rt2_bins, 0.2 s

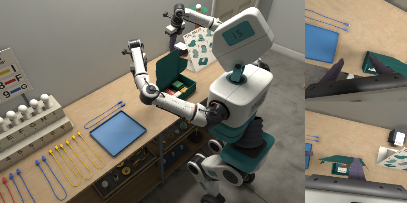R 575 -75 1069, 23 0 -97, 0 -100 0, 0. L 549 221 976, 0 -9 -100, 40 -91 8, 100. Base. Camera -308 919 1858, 54 -48 -69, -71 -71 -6

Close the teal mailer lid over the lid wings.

0 118 129 121 129 130 128 255 128 128 128 128 128 128 55 128 128 128
